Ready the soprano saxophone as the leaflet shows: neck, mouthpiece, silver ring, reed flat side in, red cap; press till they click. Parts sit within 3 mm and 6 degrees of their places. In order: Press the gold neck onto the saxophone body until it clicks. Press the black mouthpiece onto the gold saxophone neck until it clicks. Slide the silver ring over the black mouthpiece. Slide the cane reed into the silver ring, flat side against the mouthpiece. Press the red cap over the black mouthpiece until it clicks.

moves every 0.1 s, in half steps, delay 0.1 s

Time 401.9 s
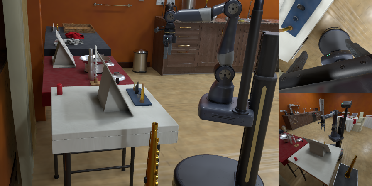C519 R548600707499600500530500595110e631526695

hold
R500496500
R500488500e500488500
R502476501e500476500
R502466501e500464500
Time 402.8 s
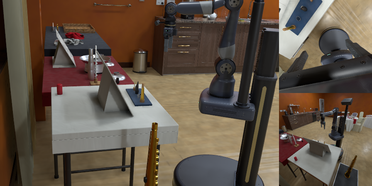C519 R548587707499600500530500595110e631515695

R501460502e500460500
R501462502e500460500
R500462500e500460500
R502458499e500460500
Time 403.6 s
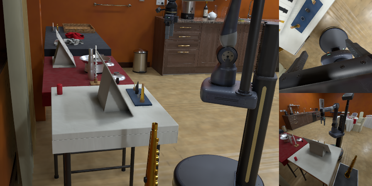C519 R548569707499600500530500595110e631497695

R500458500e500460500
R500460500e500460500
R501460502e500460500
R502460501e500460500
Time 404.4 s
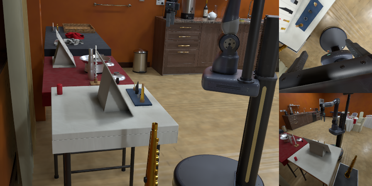C519 R548553707499600500530500595110e631479695

hold
hold
hold
hold
B501501500
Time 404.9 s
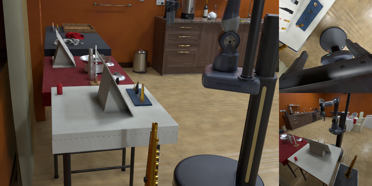C519 R548553707499600500530500595110e631478695

B508504500
B519509500
B532514500
B542519500
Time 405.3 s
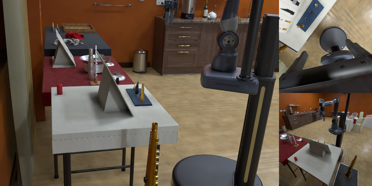C519 R543552706499600500530500595110e622478694

B549522500
B553525501
B556526501
B555525500
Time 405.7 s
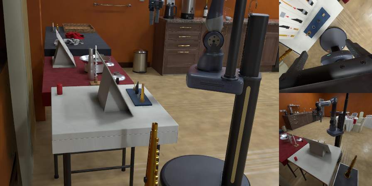C519 R518553703499600500530500596110e597478690

B552523500
B545521500
B537517500
B526512500
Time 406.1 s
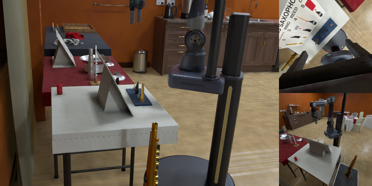C519 R492553699500600500530500596110e575478688

B515507501
hold
hold
hold
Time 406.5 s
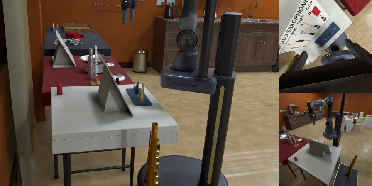C519 R489553699499600500529500596110e571478687

hold
hold
hold
hold
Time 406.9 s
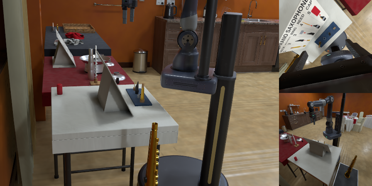C519 R489553699499600500529500596110e571478687

R510518491500492500460
R518542478500486500460
R526562467500484500460
R530574462500482500460
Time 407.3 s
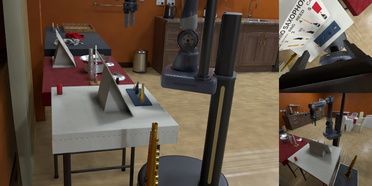C519 R492561694499600501521500598090e573478687

R535584456500482500460
R536588454498484501460
R538590453498484501464
R538588453500482500500
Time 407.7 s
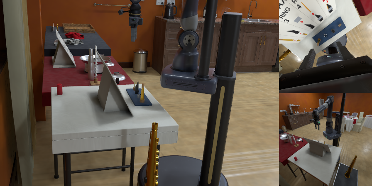C519 R499580684499600500508500600054e572478687

R538588453500482500500
R536588454498484501500
R536588454498484499500
R535586456499482498500
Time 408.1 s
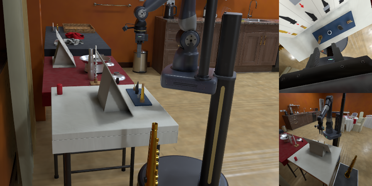C519 R507600673500600500495500600036e563479685

R533582458500482500500
R529574464498484501500
R518560478498484501500
R511544488500484500500
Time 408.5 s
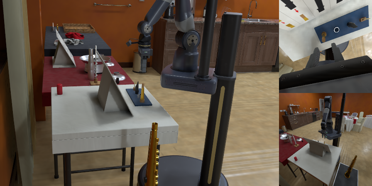C519 R513617665500600500482500598036e548482678

R505522496500490500500
R502506499
hold
hold
hold
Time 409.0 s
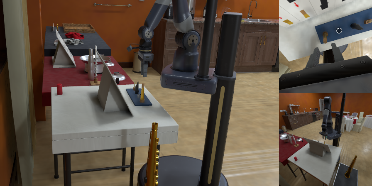C519 R513620665500600500478500598036e545483676

hold
R501498504
hold
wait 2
R500516500
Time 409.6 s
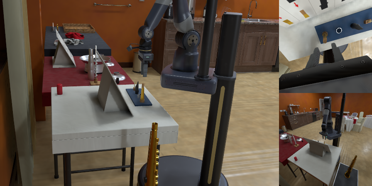C519 R513620665500600500478500598036e545483676

R500534500
R500550500
R500556500
R500552500
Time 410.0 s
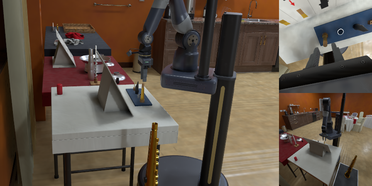C519 R513630665500600500478500598036e532489672

R500540500
R501526502
R501514502
hold
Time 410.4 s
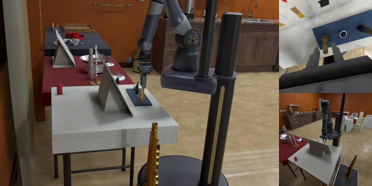C519 R513636665500600500478500598036e525494669

R502500501
R502500501498500501464
hold
R501498502500500500500
